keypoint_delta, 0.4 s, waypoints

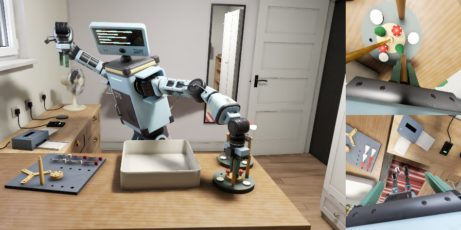R -646 176 1701, 0 100 0, -58 0 82, 110. L 295 565 1147, 0 100 0, 50 0 -87, 14. Base. Camera 666, 1 27 96, 100 -3 0

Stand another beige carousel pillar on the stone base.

R500500500499500500500500500 L501510500491500513505500489 B499500500
